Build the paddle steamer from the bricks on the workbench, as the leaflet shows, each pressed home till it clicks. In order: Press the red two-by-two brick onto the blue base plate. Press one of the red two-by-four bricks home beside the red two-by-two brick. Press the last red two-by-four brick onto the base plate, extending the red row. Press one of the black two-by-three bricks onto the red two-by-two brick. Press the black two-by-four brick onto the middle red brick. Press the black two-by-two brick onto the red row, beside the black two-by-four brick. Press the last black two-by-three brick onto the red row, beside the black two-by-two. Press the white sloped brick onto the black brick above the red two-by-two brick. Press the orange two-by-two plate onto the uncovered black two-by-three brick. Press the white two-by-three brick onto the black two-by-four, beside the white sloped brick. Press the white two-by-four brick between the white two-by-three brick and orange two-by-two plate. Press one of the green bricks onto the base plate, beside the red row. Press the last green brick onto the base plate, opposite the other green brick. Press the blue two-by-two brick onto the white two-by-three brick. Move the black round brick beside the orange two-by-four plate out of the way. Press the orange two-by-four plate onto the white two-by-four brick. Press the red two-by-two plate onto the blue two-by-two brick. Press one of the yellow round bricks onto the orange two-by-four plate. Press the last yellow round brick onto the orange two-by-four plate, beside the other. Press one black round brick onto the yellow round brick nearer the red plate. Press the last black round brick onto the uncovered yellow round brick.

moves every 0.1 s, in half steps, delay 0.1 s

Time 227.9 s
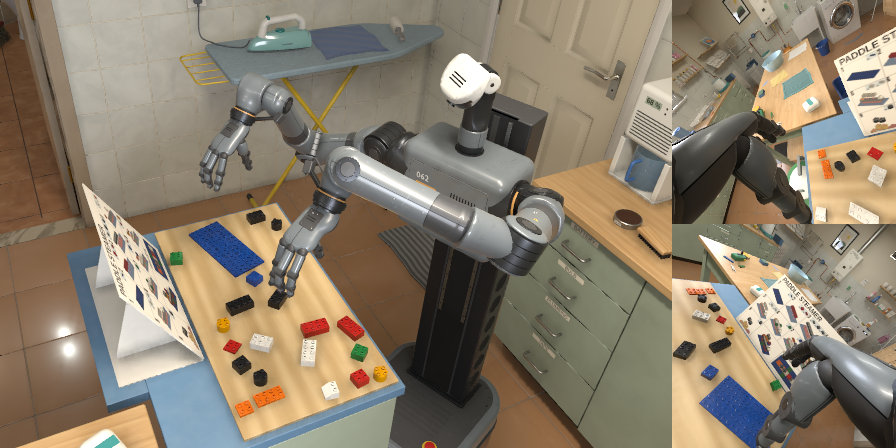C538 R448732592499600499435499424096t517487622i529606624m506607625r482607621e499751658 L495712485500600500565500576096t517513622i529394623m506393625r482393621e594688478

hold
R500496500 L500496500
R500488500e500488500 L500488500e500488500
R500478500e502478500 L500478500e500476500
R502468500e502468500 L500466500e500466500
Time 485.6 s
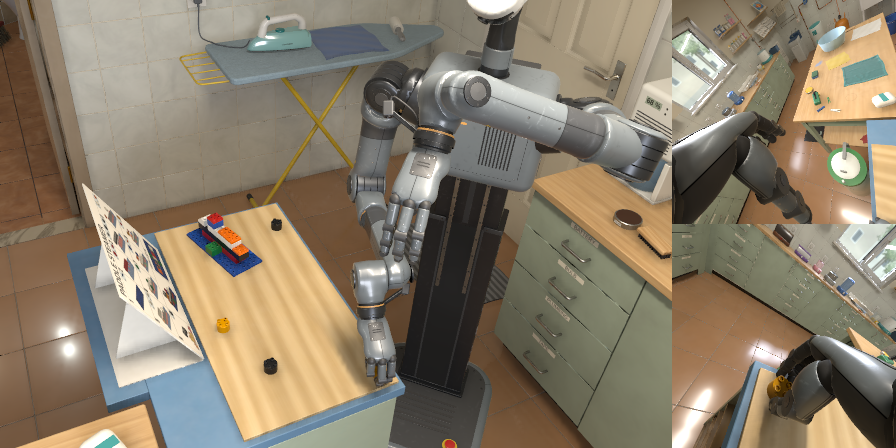C538 R540791487500600500519500402025t517524624i525566625m506564625r487540566e534742599 L538663455500600500534500594096t517513622i529394623m506393625r482393621e633638483

R500500500t504533488i499484495m500484493r500500497
Rr500500497
hold
Rr500500497
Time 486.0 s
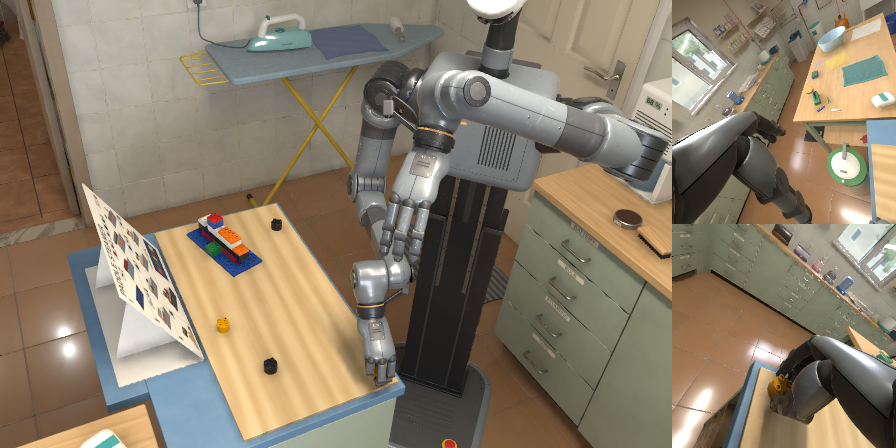C538 R540791488500600500519500402023t517526623i525566625m506563625r487540563e535742599 L538663455500600500534500594096t517513622i529394623m506393625r482393621e633638483

hold
R500498500
R500492500r500501498e488500501
R498484502e480498502
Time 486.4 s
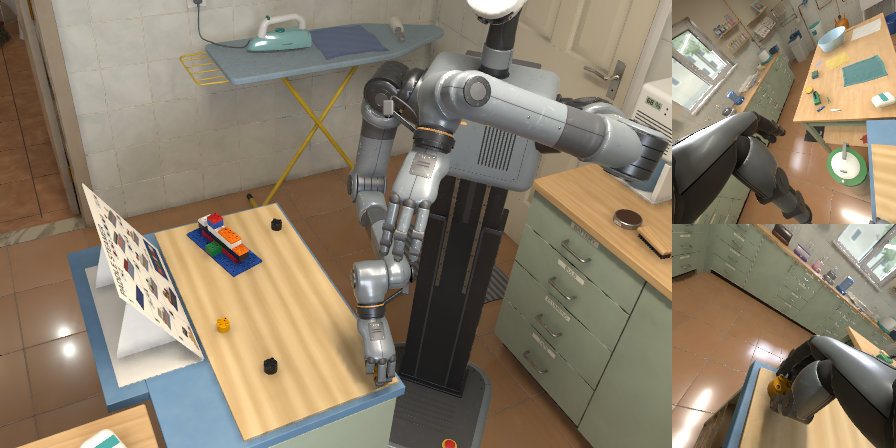C538 R540791488500600500519500402023t517526623i525566625m506564625r487541559e535742599 L538663455500600500534500594096t517513622i529394623m506393625r482393621e633638483

R493468508e483498508
R485450516500504500500r500501498
R469438534500510500500
R455430547500514500500
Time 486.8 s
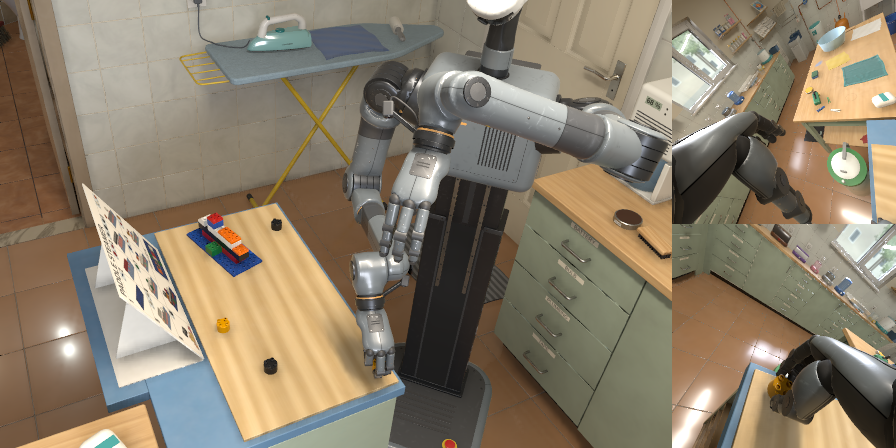C538 R539785489500600500518499402023t517526623i525566625m506564625r487542558e531741601 L538663455500600500534500594096t517513622i529394623m506393625r482393621e633638483

R442434560500516500500
R434444570502518500500
R430460573502520500500
R428476571500520500500
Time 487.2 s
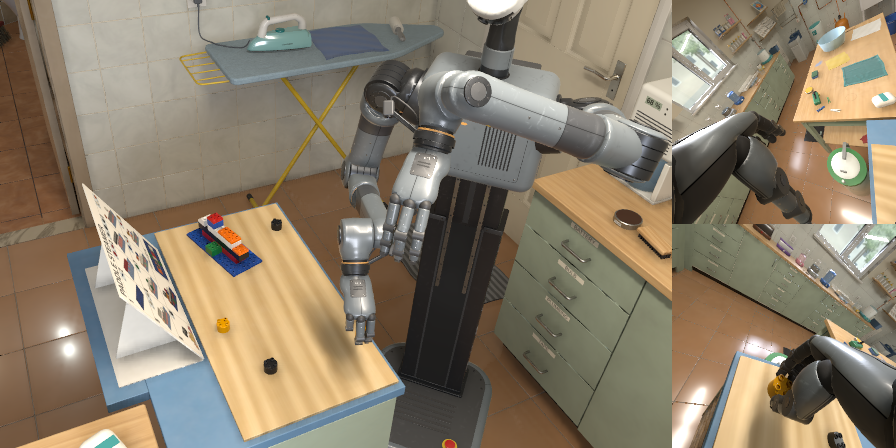C538 R527771501500600499506499400023t517526623i525566625m506564625r486542556e530739613 L538663455500600500534500594096t517513622i529394623m506393625r482393621e633638483

R428490571500520500500
R430498573502520500500
R432502572502520500500
R430502573500520500500
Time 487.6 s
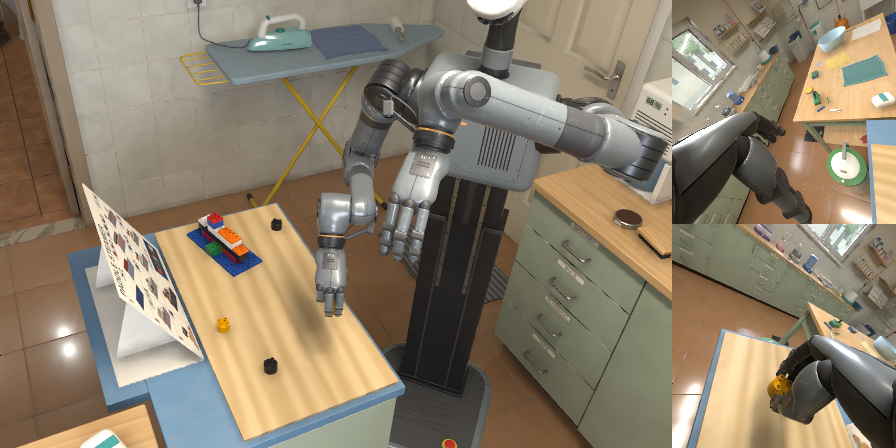C538 R512767517501600499491499400023t517526623i525566625m506564625r486542556e531734627 L538663455500600500534500594096t517513622i529394623m506393625r482393621e633638483

R430502573500520500500e523472550
R430500571500520500500
R432502570502520500500
R432502572502520500500
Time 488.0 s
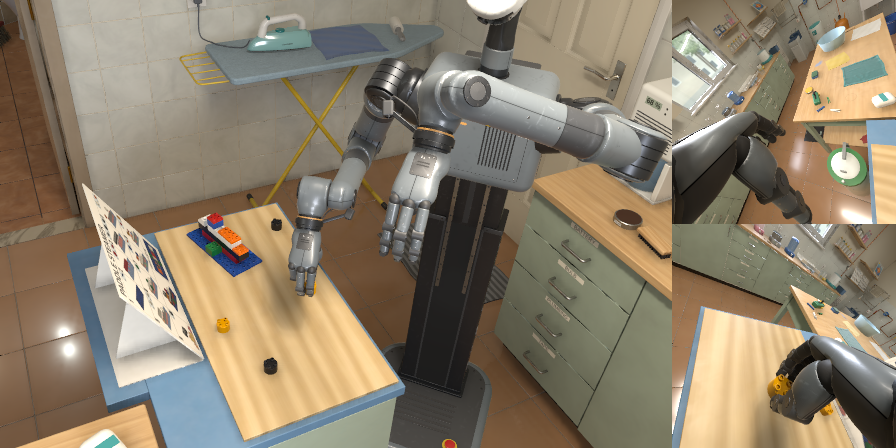C538 R497767533501600499476499403023t517526623i525566625m506564625r486542556e536728638 L538663455500600500534500594096t517513622i529394623m506393625r482393621e633638483

R430500573500520502500
R430500573500520502500
R432502572500520500500
R432502572500520500500
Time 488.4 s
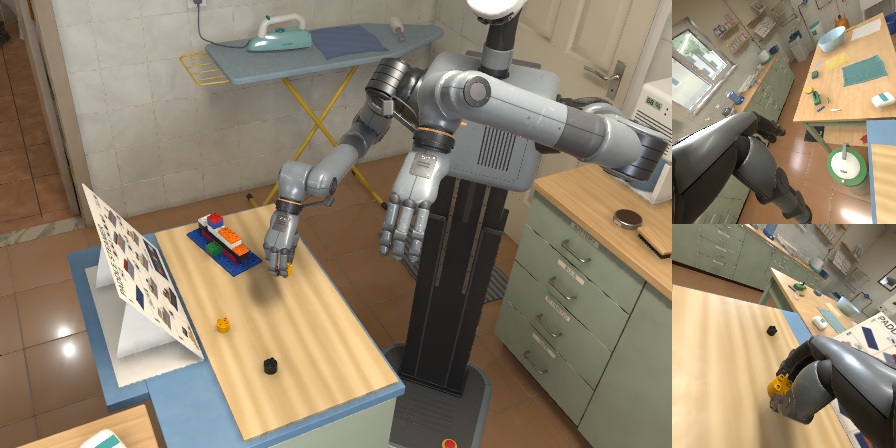C538 R482767548500600499462499407023t517526623i525566625m506564625r486542556e538721646 L538663455500600500534500594096t517513622i529394623m506393625r482393621e633638483

R430502571502520500500
R430500571502520500500
R430502573500520500500
R432502572500520502500e502492508
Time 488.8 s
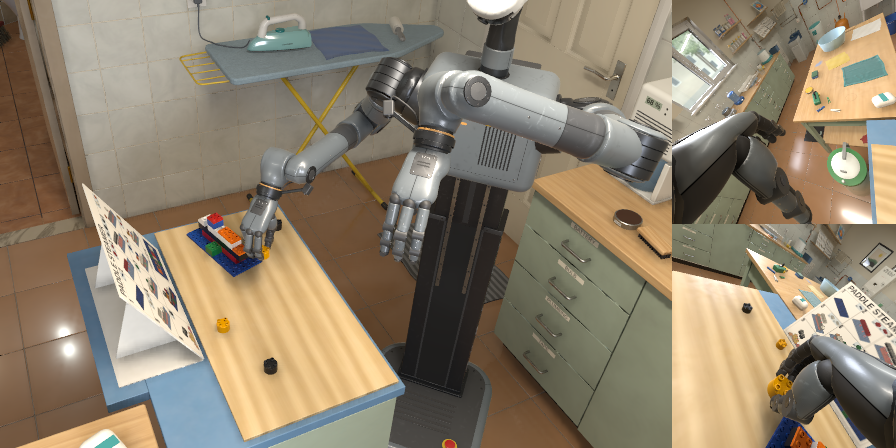C538 R467767564501600499449500414023t517526623i525566625m506564625r486542556e539717651 L538663455500600500534500594096t517513622i529394623m506393625r482393621e633638483

R432500572500520502500e497494505
R434500570500520500500e491492504
R439500565500518500500t505532488i499483494r500501500e487492505
R445502557500516500500e486496503
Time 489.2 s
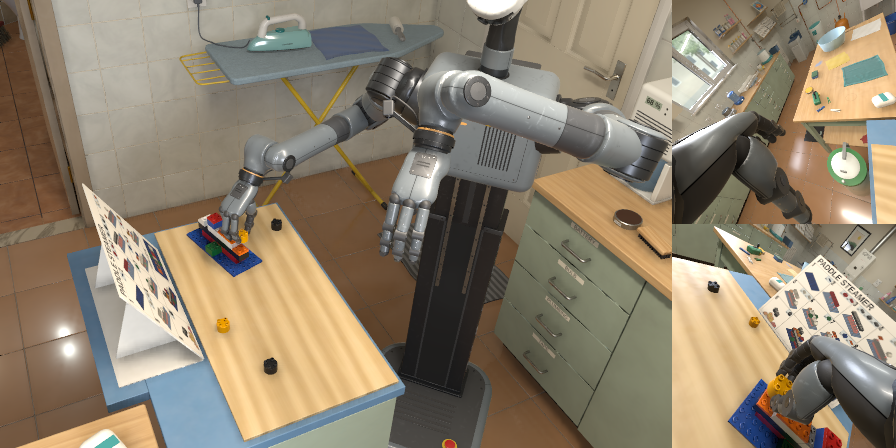C538 R452767580501600498437499423023t517526623i525566625m506563625r486542556e538715652 L538662455500600500534500594096t517513622i529394623m506393625r482393621e633638483

R457500546502512500500
R467500534502510500500
R480502521500506502500
R490506510500504502500
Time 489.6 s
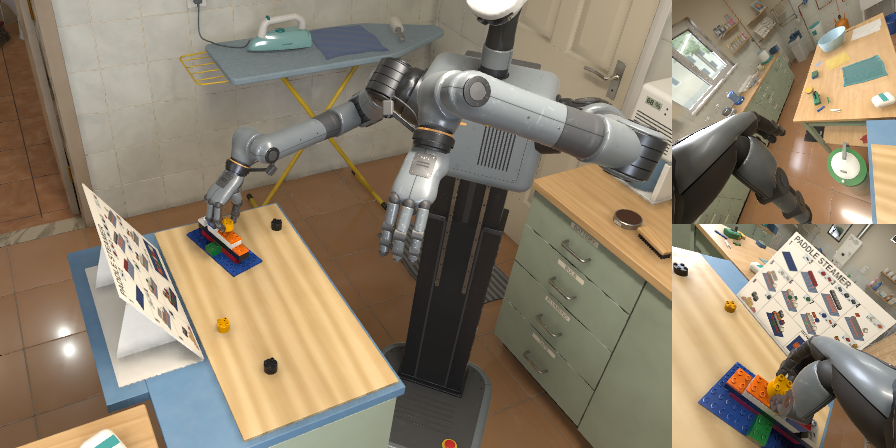C538 R443767589501600498430500429023t517526623i525566625m506563625r486543556e535714653 L538663455500600500534500594096t517513622i529394623m506393625r482393621e633638483

R497508505
R498510502
hold
R500502500
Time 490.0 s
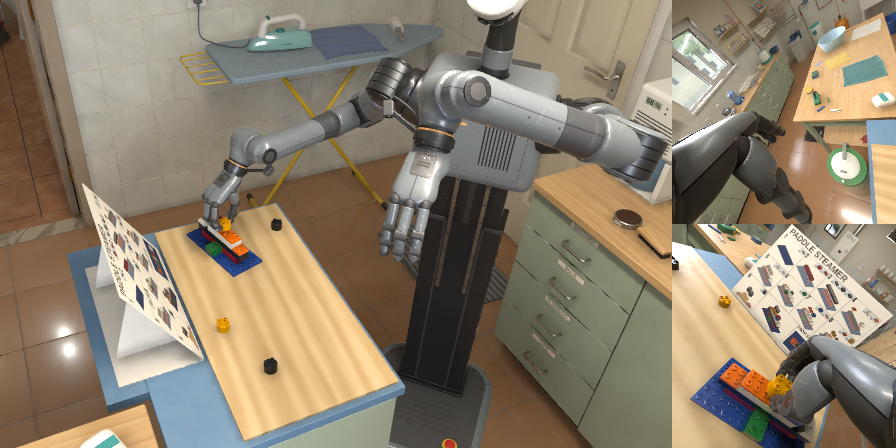C538 R440769592500600499428499431023t517526623i525566625m506563625r486543556e535714653 L538663455500600500534500594096t517513622i529394623m506393625r482393621e633638483

hold
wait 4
R502502500
R504504499498500500500
R504504499
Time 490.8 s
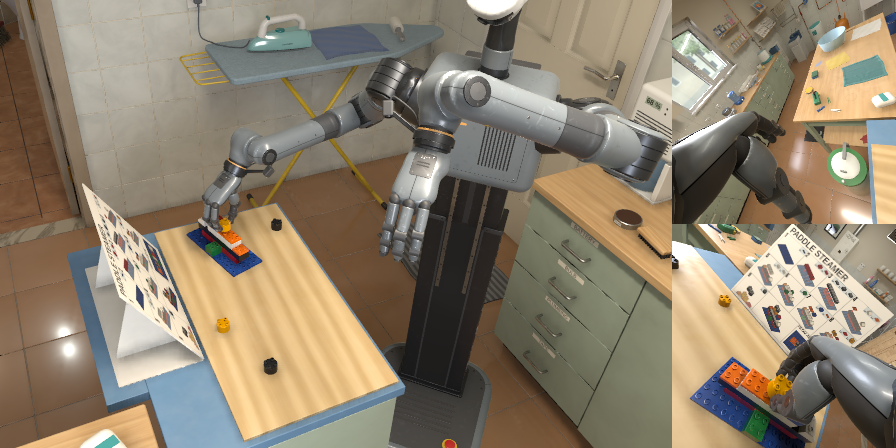C538 R440770592500600499428499430023t517526623i525566625m506563625r486543556e535715652 L538663455500600500534500594096t517513622i529394623m506393625r482393621e633638483

R502504502498500498500
R502504502
R500504500
R500506500
